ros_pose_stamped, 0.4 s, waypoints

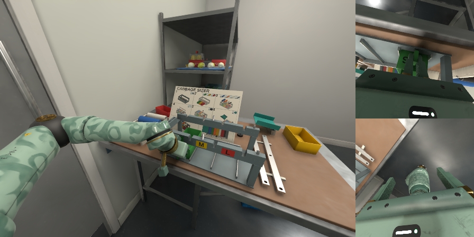R 452 -331 232, 0 0 -100, -50 -87 0, 110. L 593 199 50, 61 -3 -79, 4 100 -1, 9. Base. Head 25 25. Camera 238 39 396, 82 38 -42, 42 -91 0
right_pose: {position: {x: 0.4515, y: -0.3311, z: 0.2324}, orientation: {x: -0.966, y: 0.259, z: 0.000, w: 0.002}}
right_gripper: {position: 0.1100}
left_pose: {position: {x: 0.5933, y: 0.1992, z: 0.0504}, orientation: {x: 0.017, y: 0.947, z: -0.008, w: 0.321}}
left_gripper: {position: 0.0093}
base: {forward: 0.0000, left: 0.0000, turn_left: 0.000}
head: {pan: 0.439, tilt: 0.438}

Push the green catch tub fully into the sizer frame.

right_pose: {position: {x: 0.4531, y: -0.3315, z: 0.2317}, orientation: {x: -0.967, y: 0.253, z: 0.000, w: 0.002}}
left_pose: {position: {x: 0.5953, y: 0.1986, z: 0.0499}, orientation: {x: 0.015, y: 0.948, z: -0.010, w: 0.317}}
left_gripper: {position: 0.0202}
base: {forward: -0.0006, left: 0.0003, turn_left: 0.000}
head: {pan: 0.442, tilt: 0.441}
